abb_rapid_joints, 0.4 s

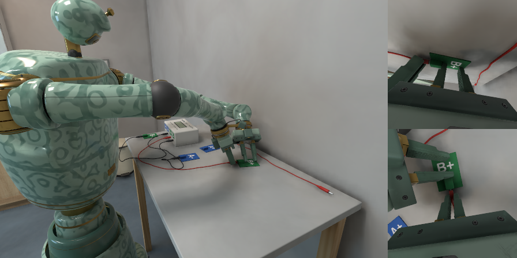R joints 102 -13 -116 56 -114 70 -132, 598 100 18, 34 5 -94, 13 -99 0, 9. L joints 83 22 -79 45 -85 72 -93, 672 109 18, 10 -66 -74, 99 14 1, 27. Torso joints 243. Base. Camera 502 -640 400, -6 95 -32, 100 6 -3
T_ROB_R: MoveAbsJ [102.2,-12.7,-115.7,56.5,-114.1,70.1,-131.6], vmax, fine, tool0;
T_ROB_R: g_MoveTo 8.5;
T_ROB_L: MoveAbsJ [83.2,22.0,-79.5,45.4,-84.6,72.4,-93.1], vmax, fine, tool0;
T_ROB_L: g_MoveTo 27.0;
Set_torso [243.1];
Set_base [0.0,0.0,0.0];

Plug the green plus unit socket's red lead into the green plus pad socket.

T_ROB_R: MoveAbsJ [101.2,-14.2,-115.8,51.8,-114.0,69.2,-134.0], vmax, fine, tool0;
T_ROB_R: g_MoveTo 0.3;
T_ROB_L: MoveAbsJ [82.6,22.0,-79.7,45.9,-84.8,72.1,-92.8], vmax, fine, tool0;
T_ROB_L: g_MoveTo 27.5;
